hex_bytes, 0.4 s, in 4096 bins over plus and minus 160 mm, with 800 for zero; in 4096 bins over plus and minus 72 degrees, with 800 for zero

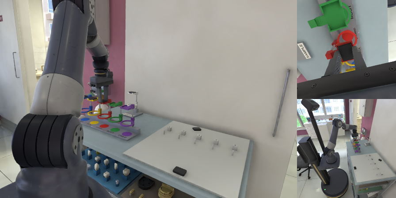R -220 225 869, 3 100 6, -54 7 -84, 29. Base. Camera 383, 1 24 97, 100 -4 0

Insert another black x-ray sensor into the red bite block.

8007F67FB8008008009A6800800800
